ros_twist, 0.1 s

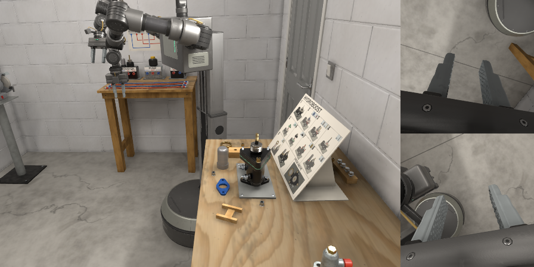R 509 -136 384, 28 33 -90, 77 -64 0, 56. L 439 -26 202, 0 0 -100, -92 39 0, 34. Base. Camera 686 1533 630, -39 -83 -41, -90 44 -3

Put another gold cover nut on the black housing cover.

right_twist: {linear: {x: 0.000, y: 0.000, z: 0.000}, angular: {x: 0.00, y: 0.00, z: 0.00}}
right_gripper: {position: 0.056}
left_twist: {linear: {x: 0.004, y: 0.004, z: -0.002}, angular: {x: 0.00, y: 0.00, z: 0.04}}
left_gripper: {position: 0.034}
cmd_vel: {linear: {x: -0.003, y: 0.000}, angular: {z: 0.54}}
